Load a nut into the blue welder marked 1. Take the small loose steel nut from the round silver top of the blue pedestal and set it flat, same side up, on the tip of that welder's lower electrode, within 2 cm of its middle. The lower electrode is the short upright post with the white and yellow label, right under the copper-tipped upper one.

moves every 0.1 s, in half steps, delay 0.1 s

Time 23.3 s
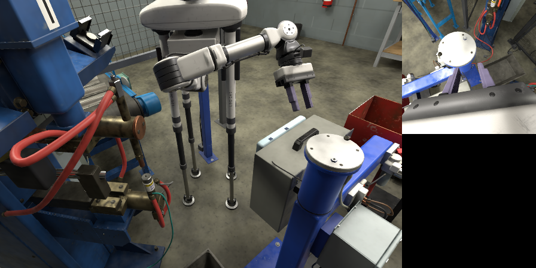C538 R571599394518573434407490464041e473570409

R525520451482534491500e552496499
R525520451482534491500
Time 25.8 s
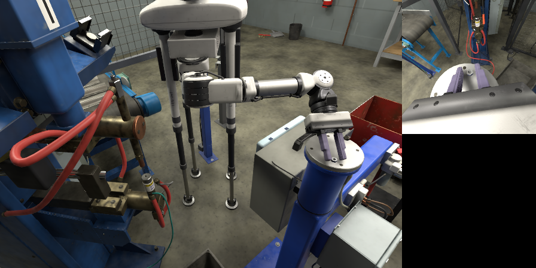C538 R584617360501555416400500498028e493582404

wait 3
R500500500500500500472
hold
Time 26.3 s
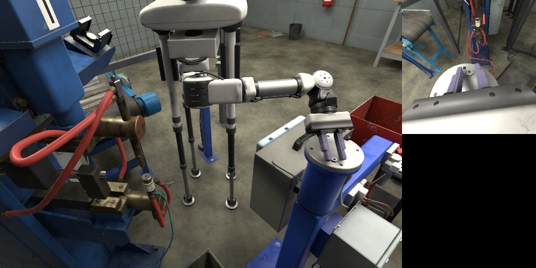C538 R584617360501555416400500498028e493582403

hold
hold
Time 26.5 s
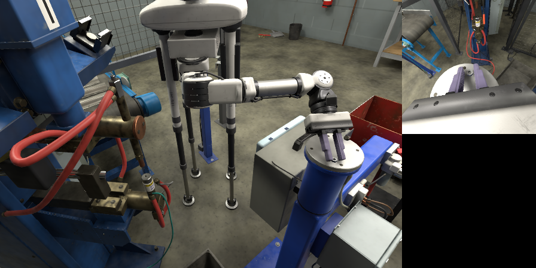C538 R584617360501555416400500498015e493582403

hold
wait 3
R492484502502502500500
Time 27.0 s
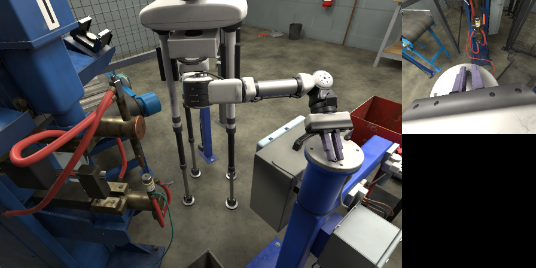C538 R584617360501555416400500498013e493582403

R480470505506506500500
R449470511514516499500
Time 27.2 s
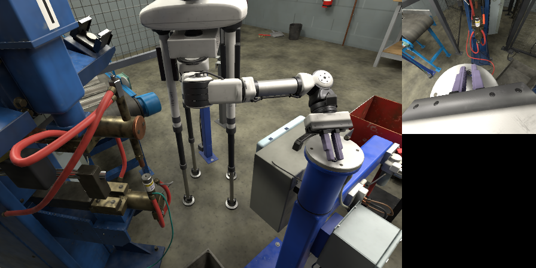C538 R583615360500556417400500499013e491581404

R421480518520524499500
R403494519524530497500
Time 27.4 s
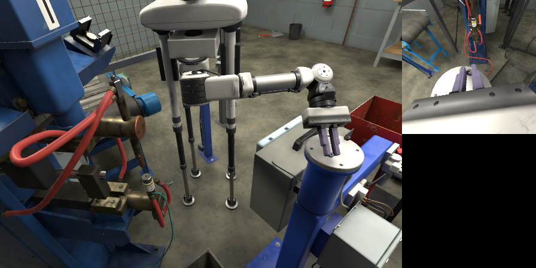C538 R579612361497559419400500504013e490580404

R399504521522532497500
R397512520520534497500
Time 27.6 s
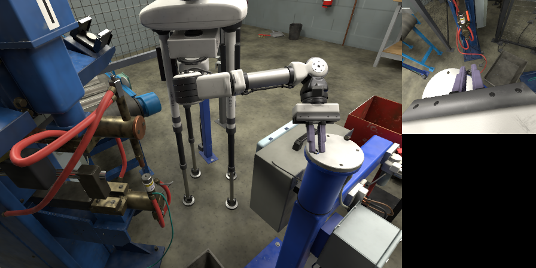C538 R568612363490566425401501514013e484579404

R395518520518536497500e437494509
R393524522516538495500e433484516
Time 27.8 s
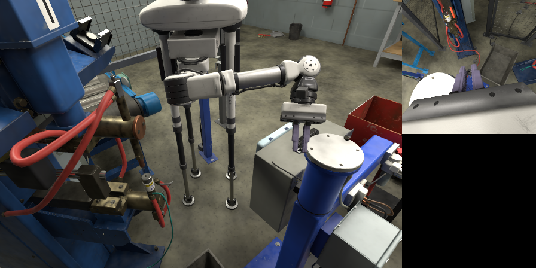C538 R555613366480572434404501529013e474579405

R391526522512538495500e431492516
R391530522510538497500e431488522
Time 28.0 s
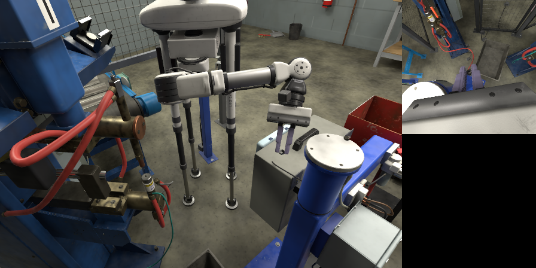C538 R543616368473576441409501542013e466578407

R391534520508540498500e432482528
R391536522504540498500e432494526
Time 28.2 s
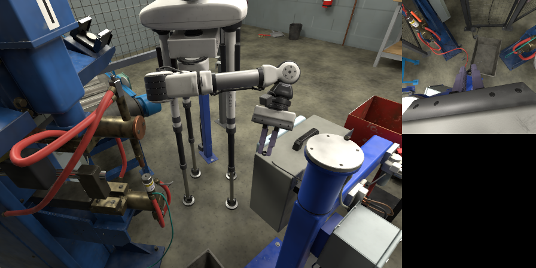C538 R531619370467578448416501554013e459576410

R391536522502540498500
R391538522502540500500
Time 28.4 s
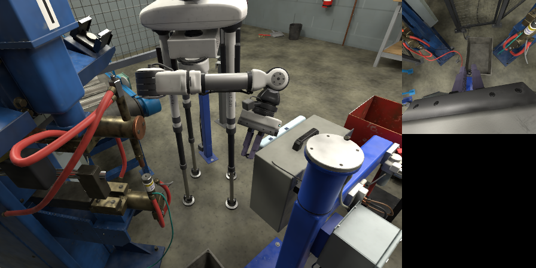C538 R523622372462579452422501563013e455576411

R393540520500540504500e444482537
R393540522498540506500e450474541
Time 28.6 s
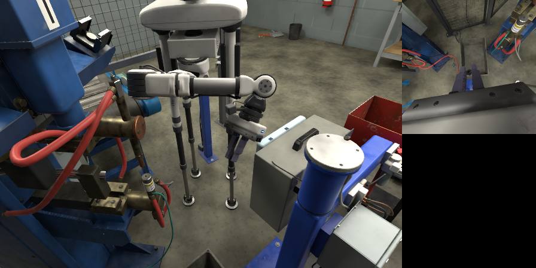C538 R508627375454579460435500576013e445576416

R393538522496538508500
R393540522495538510500
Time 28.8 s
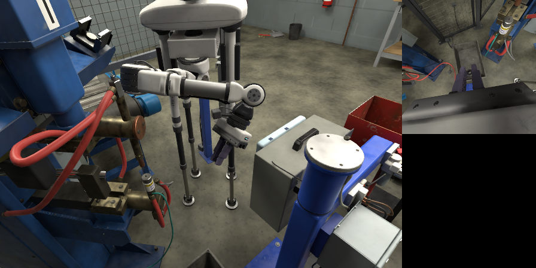C538 R496632377446578467447500585013e439575420

R393540520495536514500
R393538520495534518500
